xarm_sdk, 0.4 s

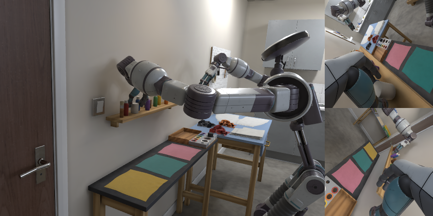R 626 -335 1262, 42 0 -91, 1 100 0, 58, tips 21 18 153, 30 97 154, 6 97 154. L 798 361 1183, 38 -13 -92, 32 95 0, 58, tips 21 -19 153, 30 -97 154, 6 -97 154. Base. Camera 51 1520 1437, 44 -88 -19, -89 -46 6
right.set_servo_cartesian([626.0, -335.0, 1261.8, 180.0, 24.9, 179.4])
right.set_gripper_position(417)
right.move_thumb(21.4, 18.4, 153.4)
right.move_index(30.1, 97.0, 154.4)
right.move_middle(5.6, 97.4, 154.3)
left.set_servo_cartesian([797.5, 361.0, 1183.0, -179.7, 23.6, 161.5])
left.set_gripper_position(415)
left.move_thumb(21.5, -18.5, 153.4)
left.move_index(29.7, -96.8, 154.4)
left.move_middle(6.1, -97.3, 154.5)
base.move(0.0, 0.0, 0.0)

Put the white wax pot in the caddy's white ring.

right.set_servo_cartesian([625.8, -335.2, 1261.9, 180.0, 24.9, 179.4])
right.set_gripper_position(421)
right.move_thumb(21.4, 18.2, 153.4)
right.move_index(30.1, 98.0, 154.4)
left.set_servo_cartesian([797.4, 360.9, 1183.7, -179.8, 23.6, 161.5])
left.set_gripper_position(348)
left.move_thumb(21.5, -23.6, 153.4)
left.move_index(29.7, -91.8, 154.4)
left.move_middle(6.0, -92.3, 154.5)
base.move(-0.1, -0.2, 0.0)
